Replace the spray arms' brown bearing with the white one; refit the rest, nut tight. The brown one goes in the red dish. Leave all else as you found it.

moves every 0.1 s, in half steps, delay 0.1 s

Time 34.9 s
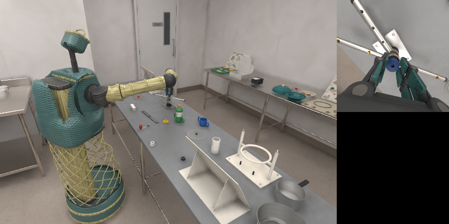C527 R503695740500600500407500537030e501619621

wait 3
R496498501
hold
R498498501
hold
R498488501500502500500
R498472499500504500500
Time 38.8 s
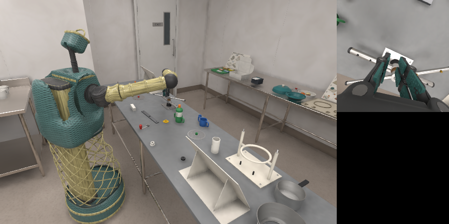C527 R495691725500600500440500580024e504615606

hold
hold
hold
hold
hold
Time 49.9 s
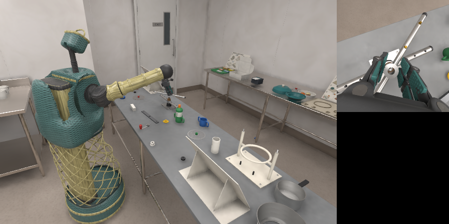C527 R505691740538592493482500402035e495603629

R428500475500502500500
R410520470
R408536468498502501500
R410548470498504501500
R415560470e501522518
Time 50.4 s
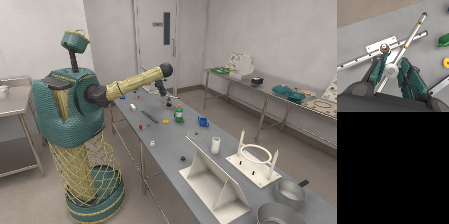C527 R486693733538592493481500402035e495600628

R421568473501502502500
R435578477501502502500
R449584481
R470576490498502501500
R486562496
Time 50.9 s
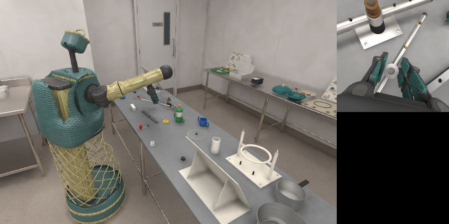C527 R468713726538592492479500402035e495607634

R494546500
R498534499
R500518500
hold
R498498501
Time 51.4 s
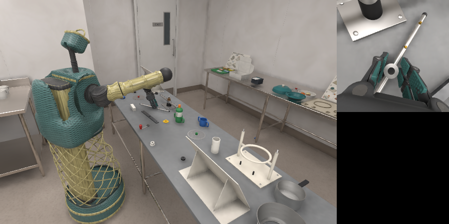C527 R466725725538592491478500403035e494613638

hold
R498500501500500500517
hold
hold
hold
R499494498
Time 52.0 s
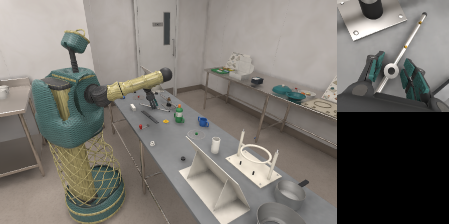C527 R466725725538592491478500402052e494613639

R499476498
R502454499501496502500
R507432504501482504500
R517420510501468504500e510468449
R531422514501458504500e513476442
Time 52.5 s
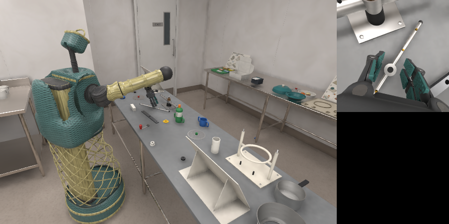C527 R467716726537593494484500401052e495608634

R542434517501454504500
R550444521502452501500
R552452522502452501500
R555458524504452499500
R557466525503452497500
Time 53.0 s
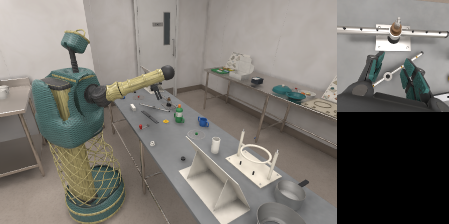C527 R478698731533594510526501404052e498603619

R564470527505452494500
R567474529504452493500
R571480530505454490500
R571488530505460490500
R555502524504470493500
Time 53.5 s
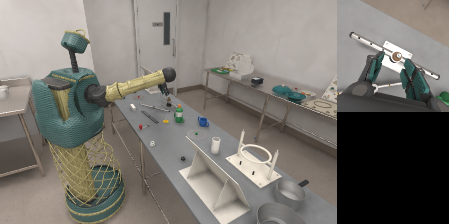C527 R496691738529592527566502425052e501604609

R534512515503480495500
R515510508
hold
hold
hold
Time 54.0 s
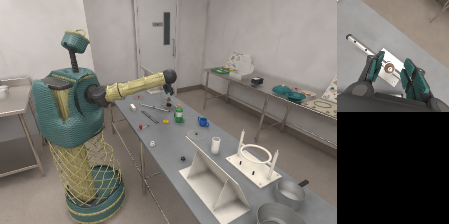C527 R505692742528590534577500436052e502607608

R500518500500500500495
R500534500500500500494
R500544500e506524505
R500544500
R500540500
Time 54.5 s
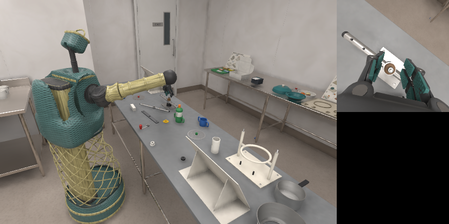C527 R505698742528590534577500436052e502610609

R498528501
R498514501
hold
hold
R498500499500500500475
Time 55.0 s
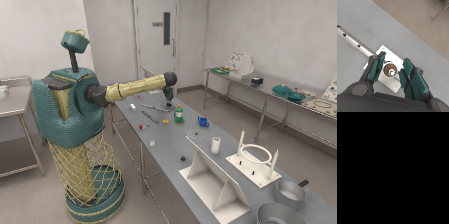C527 R505705742528590534577500436046e503613610

hold
R498498501
hold
hold
hold
R498478501
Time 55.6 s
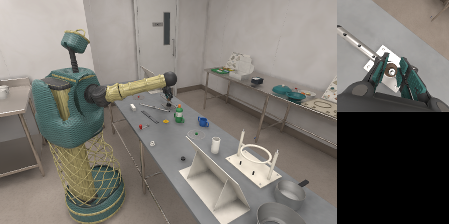C527 R505705742528590534577500436029e503613610

R500456500
R500440500
R498436501
R498434501
R500434500
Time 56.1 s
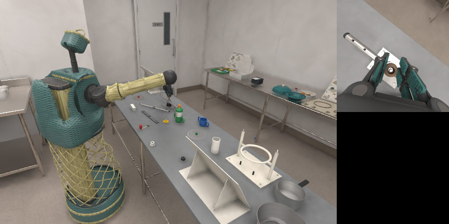C527 R505694742528590534577500436029e502608608

R500446500
R498462501
R498482501
hold
hold
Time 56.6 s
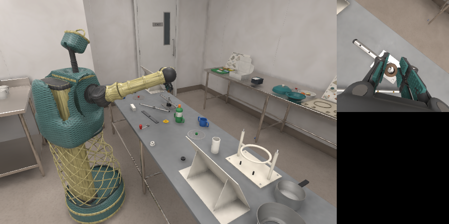C527 R505682742528590534577500436029e501603606

B500500501
B500500507
B500500517
B500500530
R495500506 B500500542
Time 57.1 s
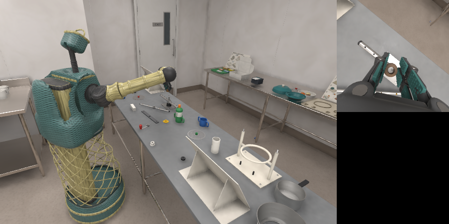C527 R500682748526590535579501439029e501604610

B500500552
B500500561
R496498501 B499500567
R496498501 B499500573
R496498501 B499500577
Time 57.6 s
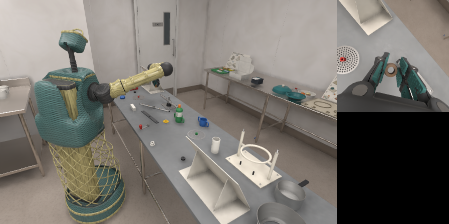C527 R463682785518590540591501458029e495603647

B499500576
R498498499502498499500 B499500575
B500500571
R499498498 B500500565
B499500556
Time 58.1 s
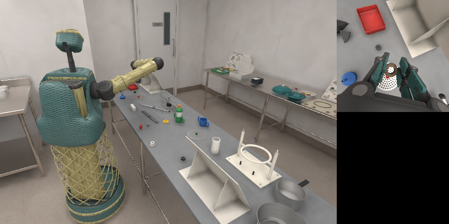C527 R406682817506590544599500485029e476603695

R501498498 B499500547
B499500536
R502498499 B499500524
R504500499 B499500512
R505500496500502500500
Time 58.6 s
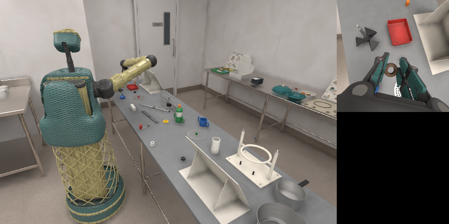C527 R376682827500590544600500499029e459603718

R503498497
R500498500500500500500
hold
hold
R499498498
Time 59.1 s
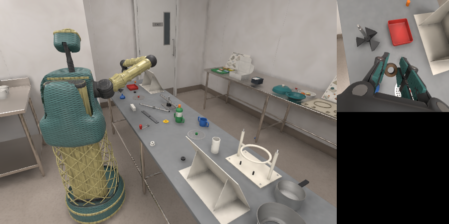C527 R376682827500590544600500499029e459603718

hold
hold
R501506525
R503514555
R505524582
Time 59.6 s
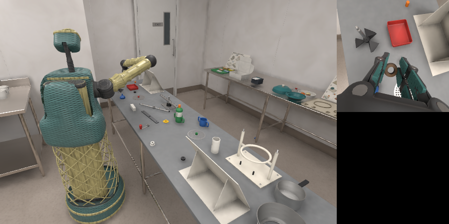C527 R377682830500590544600500499029e458604719

R505530596
R507532604
R508532606502502499500
R508536606
R507542604
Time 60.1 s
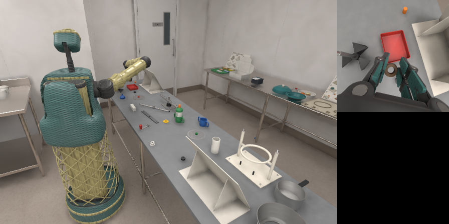C527 R379691857500590543600500498029e443610732

R507546596
R506548586
R505546559
R501538531
R501520510
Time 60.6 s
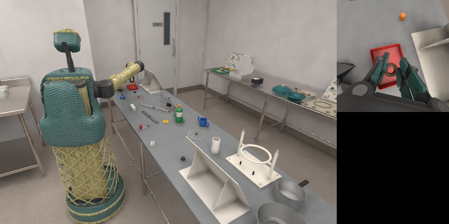C527 R380704879501590543600500498029e425623745

hold
hold
hold
R495516506
R494534508
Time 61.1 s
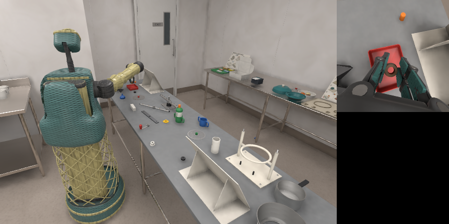C527 R380706880501590544600500498029e424625746

R495546506500502500500
R499546502
R498544501
R498542499
R498538499
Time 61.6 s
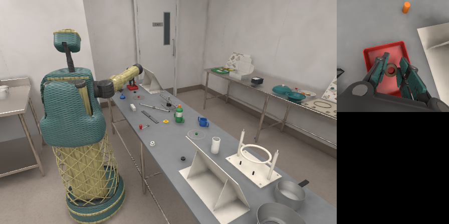C527 R380718881501590543600500497029e420631748

R499528498
R499516498
hold
hold
R500502500500500500515
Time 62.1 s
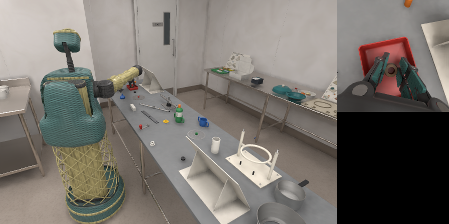C527 R379723881501590544600500497029e419635748

hold
hold
hold
R498484499
R498460499
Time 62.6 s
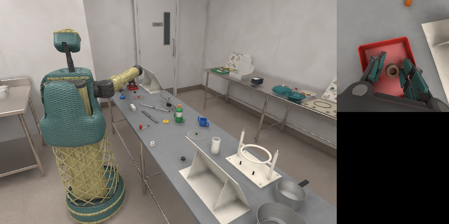C527 R380723881501590544600500497044e419635748

R499438498
R499426496
R499414488500500500503
R498406471
R501404452498500499503
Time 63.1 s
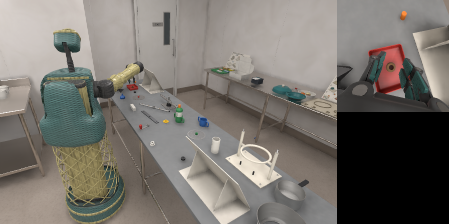C527 R379705879501590544600500497047e423625746

R502410433
R502424420e568450453
R501436410496502501500e571458449
R501446404496502501503e567458445
R502454398
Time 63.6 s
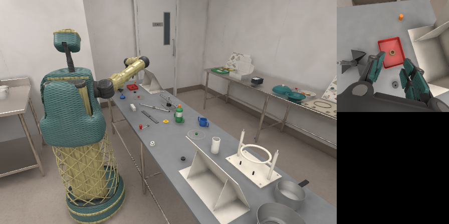C527 R380684859501590543600500496051e439610735

R501460394
R501466394496502499500
R501472394494502500504
R502476391
R502478391
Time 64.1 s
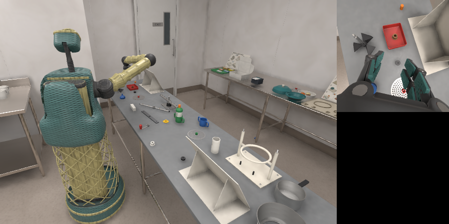C527 R381674830502591542600500495056e456601719

R501480389496500501500
R501484387496500499504e550504444
R501488389496502499500e549510444
R501490387
R501490387
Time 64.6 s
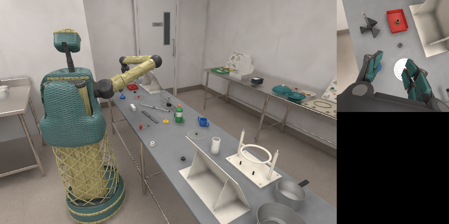C527 R382669800502591541600500494060e471601703

R500492392496500499500
R499494396
R499496411
R502498433
R499500461
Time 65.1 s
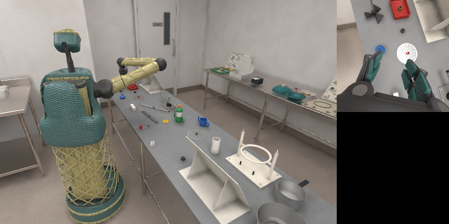C527 R382667774502592540600500495060e482604689

R497502484
hold
R500500500498502501500
hold
hold
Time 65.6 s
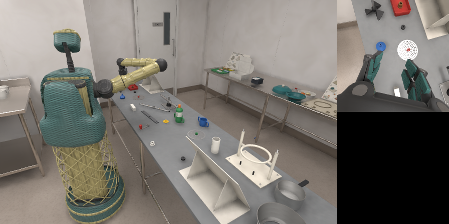C527 R382667770503592539600500494060e484605686

B500500499
B500500493
B500500485
B500500478
B500500470
B500500463
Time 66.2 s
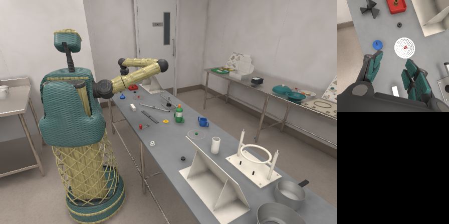C527 R389667768504592539599500490060e487605680

R501498498 B500500456
B500500449
B500500443
R499500498 B500500438
B500500433
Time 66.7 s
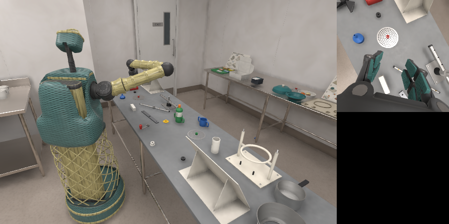C527 R417667753511592537596500472060e498605649

B500500428
R499498498 B501500425
B501500421
B500500419
B500500418
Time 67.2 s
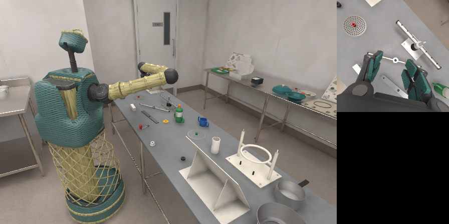C527 R455667721520592533585500447060e504605599

B500500417
B500500417
B500500417
B500500419
B500500421
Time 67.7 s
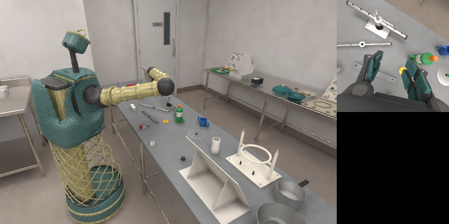C527 R485667673530592525564500424060e494605542

B500500424
B500500427
B500500431
B500500435
B500500441
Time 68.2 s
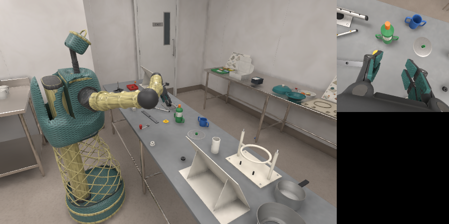C527 R499667624536592516540500409060e471605495

B500500448
B500500454
R499500504 B501500461
B501500467
R501500504 B500500475
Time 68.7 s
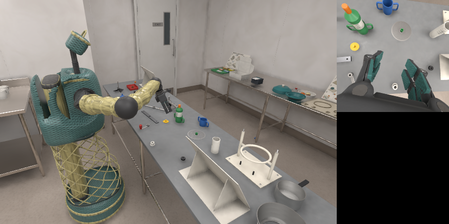C527 R500667590538592509522500403060e448605469

B500500483
R499498504 B500500491
hold
hold
hold
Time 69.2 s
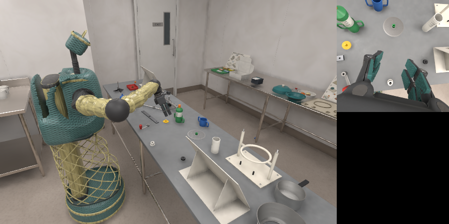C527 R499667580538592507517500401060e440605462

hold
R483516492500494500500
R468534484501486502497
R454550476499478502500
R448558471499470502500
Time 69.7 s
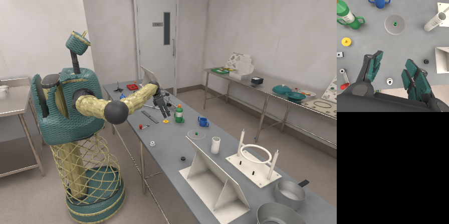C527 R496670579538592508522500402057e438608459

R449562475501466502500
R452560476501466502497
R454560478500466500500
R458562479500466500500
R461566480502466499500
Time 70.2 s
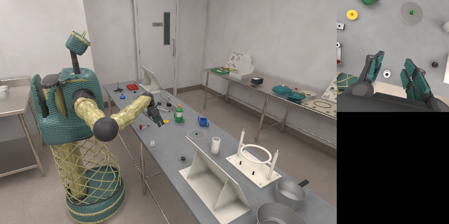C527 R483687572532593519550500413054e426625447

R463568481502466499500
R470572484501468498500
R476576488501472498497
R484562494501480498500
R491542498501488498500
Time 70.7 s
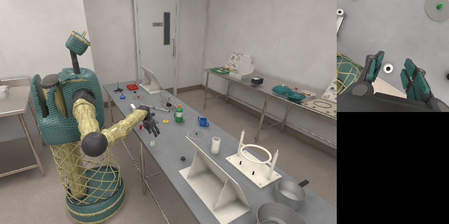C527 R474707567526592529574500433053e414639439

R496520501502494499500
R500506500
hold
hold
hold
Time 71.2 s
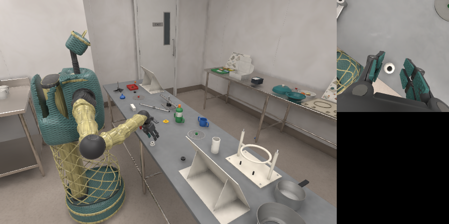C527 R473713566525591532578500437051e412641438

hold
R499514502500500500495
R497530503
R496538501
R498538501
R498532501
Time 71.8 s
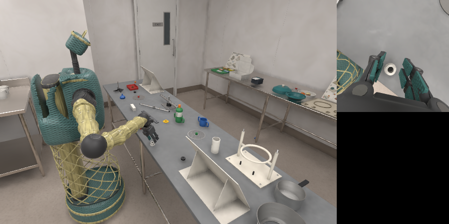C527 R473719566525592532578500437046e414641439

R500524500
R498514501
hold
hold
R500498500500500500475
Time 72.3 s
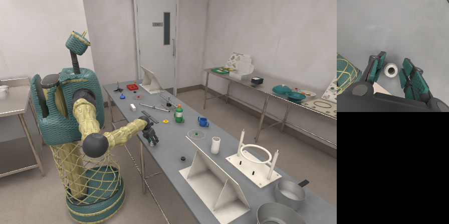C527 R472724566525591532578500437046e416640440

hold
hold
hold
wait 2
R499474502
R500446508
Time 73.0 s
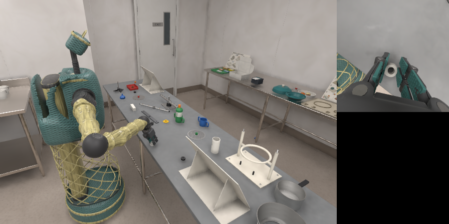C527 R473724566525591532578500437029e415640440

R504426528
R508418550
R513424573
R515436587e593416563
R515446596e597412576
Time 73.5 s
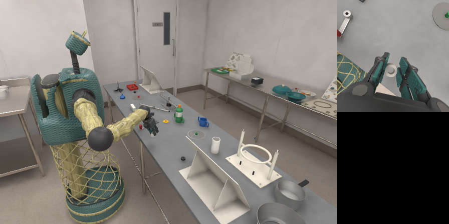C527 R474705576525591532578500437029e424631445

R516452599e594414587
R517458603e590420595
R517466603e582434597
R518468605
R518472607
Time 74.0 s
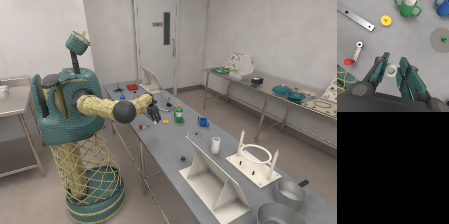C527 R478693603525592531578500437029e449608470

R516476606500498500500
R518476607
R518478607
R518480607e543474606
R518482607e538482604
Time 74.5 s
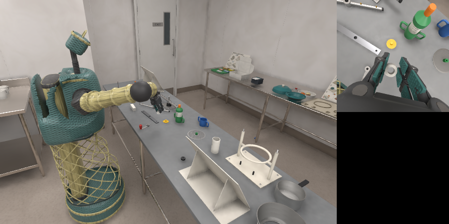C527 R483686632525592531578500438029e466594501

R520484605e533484601
R520486605e529486600
R520488607e525490603
R520490607e521496602
R523490608
